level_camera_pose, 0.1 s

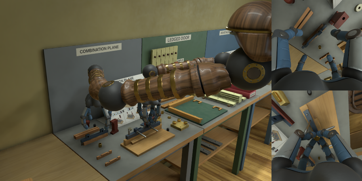R 80 621 1252, 0 100 -1, -44 0 -90, 16, tips 0 -17 177, 17 -4 178, 5 19 178, -18 3 177. L -202 613 1208, 0 100 0, 73 0 69, 129, tips 0 75 179, 74 0 179, 0 -74 179, -74 0 179. Base. Camera 728, 0 33 94, 100 -1 0
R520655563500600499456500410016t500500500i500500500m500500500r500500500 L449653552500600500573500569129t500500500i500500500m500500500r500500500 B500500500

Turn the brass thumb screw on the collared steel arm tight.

R520655563500600500456500410001t500514492i478504486m496478487r520496488
